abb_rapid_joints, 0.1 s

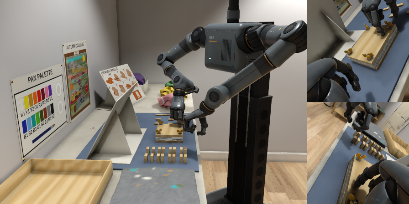R joints 28 58 -83 131 1 -49 57, 356 -31 65, 2 3 -100, 72 69 3, 45, tips 17 3 123, 27 85 126, 6 44 75, -13 41 66. L joints 63 87 -104 128 61 -13 3, 430 202 86, 1 1 -100, -47 88 0, 10, tips 17 -28 107, 26 -65 109, 6 -44 75, -13 -41 66. Torso joints 736. Base. Camera 1154 1180 557, -46 -85 -26, -88 48 -2
T_ROB_R: MoveAbsJ [27.7,58.2,-82.7,130.9,0.9,-49.3,57.4], vmax, fine, tool0;
T_ROB_R: g_MoveTo 45.2;
T_ROB_R: Set_thumb [16.7,2.5,123.3];
T_ROB_R: Set_index [27.0,85.0,126.2];
T_ROB_R: Set_middle [5.6,43.5,74.7];
T_ROB_R: Set_ring [-13.1,40.5,66.4];
T_ROB_L: MoveAbsJ [62.5,86.7,-104.4,127.7,60.7,-13.4,3.4], vmax, fine, tool0;
T_ROB_L: g_MoveTo 10.2;
T_ROB_L: Set_thumb [16.6,-27.7,107.1];
T_ROB_L: Set_index [25.6,-65.0,108.7];
T_ROB_L: Set_middle [5.6,-43.8,74.6];
T_ROB_L: Set_ring [-13.1,-40.6,66.5];
Set_torso [735.7];
Set_base [0.0,0.0,0.0];

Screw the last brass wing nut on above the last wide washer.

T_ROB_R: MoveAbsJ [29.2,58.8,-82.6,132.8,3.9,-52.3,56.5], vmax, fine, tool0;
T_ROB_R: g_MoveTo 55.6;
T_ROB_R: Set_thumb [16.7,2.0,123.1];
T_ROB_R: Set_index [29.0,106.0,122.2];
T_ROB_R: Set_middle [5.6,43.3,74.5];
T_ROB_R: Set_ring [-13.2,40.5,66.5];
T_ROB_L: MoveAbsJ [62.7,87.0,-104.5,128.0,60.9,-13.5,3.2], vmax, fine, tool0;
T_ROB_L: g_MoveTo 10.8;
T_ROB_L: Set_thumb [16.7,-27.6,107.0];
T_ROB_L: Set_index [25.0,-65.1,108.6];
T_ROB_L: Set_middle [5.6,-43.9,74.1];
T_ROB_L: Set_ring [-13.3,-40.3,66.1];
Set_base [0.1,0.0,0.1];
